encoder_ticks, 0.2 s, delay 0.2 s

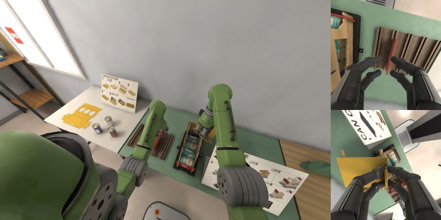R joints -20 6 86 21 78 -164 -55, 504 -24 329, -11 2 -99, -87 47 11, 0, tips 19 -6 146, 18 10 146, -18 9 146, -18 -7 146. L joints 5 -7 50 68 57 -143 -28, 505 227 180, 2 -2 -100, -18 98 -2, 20, tips 19 18 147, 18 -18 147, -18 -18 147, -18 18 147. Torso joints 833. Base. Camera 108 30 880, 64 26 -73, 37 -93 0
1815,2113,3028,2289,2941,179,1424,0,19,-6,146,18,10,146,-18,9,146,-18,-7,146,2100,1972,2615,2824,2695,426,1731,20,19,18,147,18,-18,147,-18,-18,147,-18,18,147,833,0,0,2048

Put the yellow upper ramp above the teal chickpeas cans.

1783,2085,2987,2317,2834,294,1144,0,19,10,137,18,-15,133,-18,-14,134,-18,17,132,2125,2029,2547,2772,2611,523,1513,20,19,18,147,18,-18,147,-18,-19,147,-18,18,147,834,0,0,2048
